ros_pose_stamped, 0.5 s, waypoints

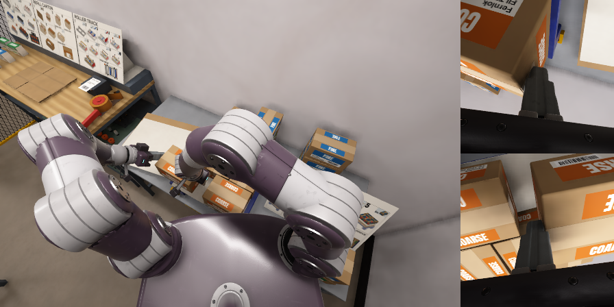R 324 122 263, 29 0 -96, 46 88 14, 0. L 419 289 263, 41 -57 -71, 65 73 -22, 0. Base. Head 0 58. Camera 10 3 940, 53 0 -85, 0 -100 0
right_pose: {position: {x: 0.3240, y: 0.1224, z: 0.2629}, orientation: {x: 0.244, y: 0.958, z: 0.035, w: 0.144}}
right_gripper: {position: 0.0000}
left_pose: {position: {x: 0.4186, y: 0.2886, z: 0.2634}, orientation: {x: 0.289, y: 0.878, z: -0.227, w: 0.306}}
left_gripper: {position: 0.0000}
base: {forward: 0.0000, left: 0.0000, turn_left: 0.000}
head: {pan: -0.001, tilt: 1.013}

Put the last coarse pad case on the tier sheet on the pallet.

right_pose: {position: {x: 0.3286, y: 0.1297, z: 0.1939}, orientation: {x: 0.240, y: 0.958, z: 0.052, w: 0.148}}
left_pose: {position: {x: 0.4149, y: 0.2826, z: 0.1893}, orientation: {x: 0.289, y: 0.878, z: -0.235, w: 0.301}}
head: {pan: -0.003, tilt: 1.013}
